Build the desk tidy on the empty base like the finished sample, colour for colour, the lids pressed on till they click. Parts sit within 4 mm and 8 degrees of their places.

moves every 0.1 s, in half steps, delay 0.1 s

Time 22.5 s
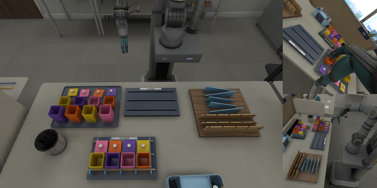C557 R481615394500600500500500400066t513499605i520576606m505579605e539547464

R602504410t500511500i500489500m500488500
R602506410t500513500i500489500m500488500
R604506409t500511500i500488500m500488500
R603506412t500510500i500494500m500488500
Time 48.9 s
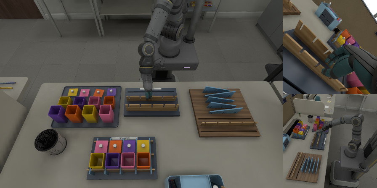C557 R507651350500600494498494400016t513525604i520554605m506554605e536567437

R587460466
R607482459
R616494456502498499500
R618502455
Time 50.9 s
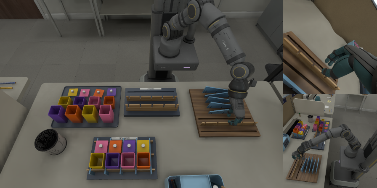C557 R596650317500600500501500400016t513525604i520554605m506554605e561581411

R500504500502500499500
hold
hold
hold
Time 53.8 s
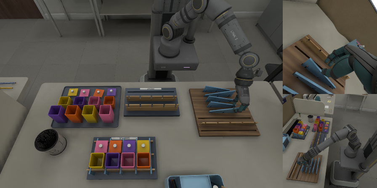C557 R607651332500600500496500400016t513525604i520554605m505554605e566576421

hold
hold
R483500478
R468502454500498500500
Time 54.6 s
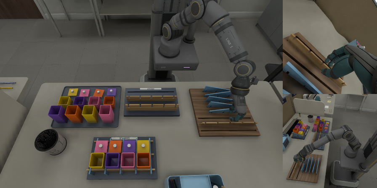C557 R599653320500600500499500400016t513525604i520554605m505554605e564580414

R484556479
R493552492
R497534500
R497516500
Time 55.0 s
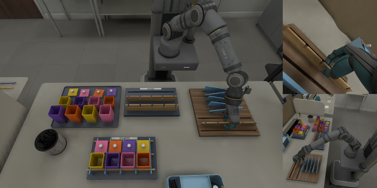C557 R597662316500600500500500400016t513525604i520554605m505554605e564584409

hold
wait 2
Rt500502500i500498500m500498500
Rt500504500i500496500m500495500
Ri500496500
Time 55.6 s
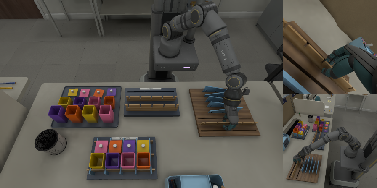C557 R596663316500600500500500400013t513527604i520552605m505552605e565585408

Rt500504500i500496500m500495500
Rt500503500i500496500m500495500
Rt500504500i500496500m500495500
Rt500499500i500495500m500495500
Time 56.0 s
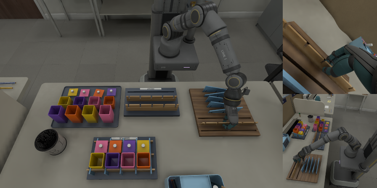C557 R596663316500600500500500400005t513529604i520548605m505546605e565585408

Ri500495500m501500500
Rt500502499i500498500m500499499
Rt502520493i498493497m499492496
Rt504535482i496486492m498484490
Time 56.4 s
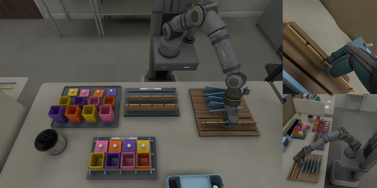C557 R596663316500600500500500400001t513530604i520544605m505544605e565585408

Rt507541472i495480488m498479486
R500494500i495480488m498479485
R499472498
R499442498t506539473m497478485
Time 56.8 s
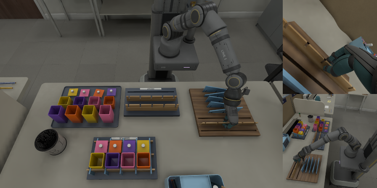C557 R597662316500600500500500400000t513533603i519544605m505544605e564585409

R497410500
R491390502
R477400513502500499500
R452424524503498497500
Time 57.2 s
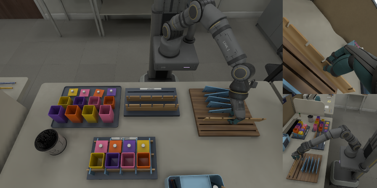C557 R596648317500600500500500400000t513533603i520544605m506544605e562581411

R422454539504498499500
R399476552504500499500
R387494559504500499500
R383504561506500498500
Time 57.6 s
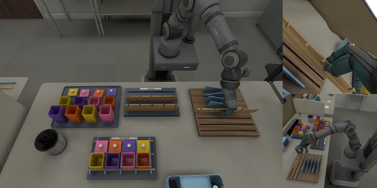C557 R580640325501600502501502400000t513533603i520544605m506544605e553572422

R381508559
R381508559506500500500
R383508561506500500500
R383508561507500499500
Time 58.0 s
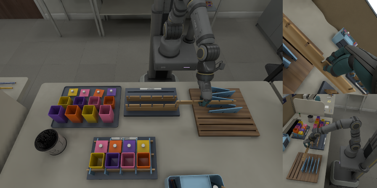C557 R562641334502600504501504400000t513533603i520544605m506544605e547568430

R383508561
R383508561504500499500
R383508561504500499500
R381508559506500498500
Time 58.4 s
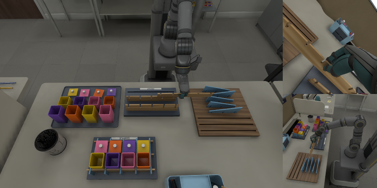C557 R539643347503600507501507400000t513533603i520544605m506544605e544565442

R381508559
R384510559506498500500
R384514559506498500500
R390522557506500500500t506538474m497478484
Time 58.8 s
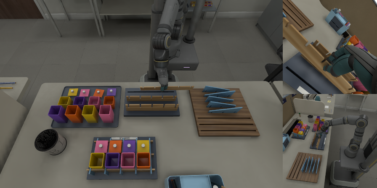C557 R519645358504599510501509400000t513533603i520544605m506544605e542565445

R412534545504500499500
R441544530
R469548514503500500500
R486546505
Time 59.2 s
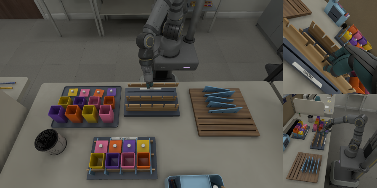C557 R507652364504599511501511401000t513533604i520544605m505544605e539566442

R496532501
hold
hold
hold
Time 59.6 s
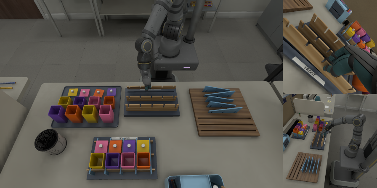C557 R506656364504599512501512401000t513533604i520544605m505544605e538566440

hold
hold
R500500497
R502500496
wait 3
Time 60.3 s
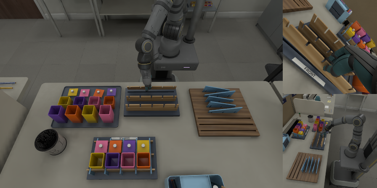C557 R507656364504599512501512401000t513533604i520544605m505544605e538566440

R500500500
R500504500496498498500
R500508500490498498500
R500512500487496498500
R501514502487496498500
R500514500t505538474m497477483
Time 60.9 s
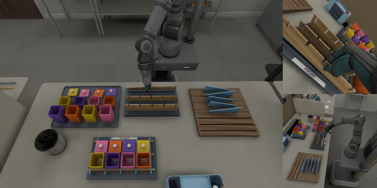C557 R507657364505600508502508400000t513533604i520544605m505544605e538566440

R500514500496500498500
R499510496497500500500
R499506496494500500500
R497504497489500499500
